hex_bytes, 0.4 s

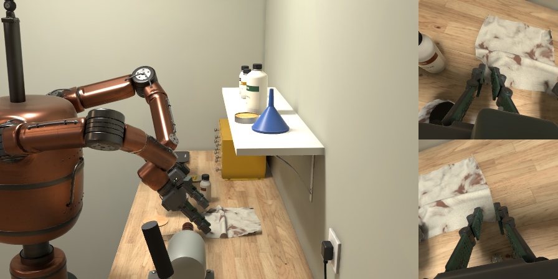R -21 766 1522, 67 74 2, 2 0 -100, 28. L -28 760 1708, 67 74 1, 2 0 -100, 16. Camera 811, 0 28 96, 100 1 0

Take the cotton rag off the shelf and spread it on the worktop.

B2F78F9C587C7CE75BD628738297877DF7AA82FE21
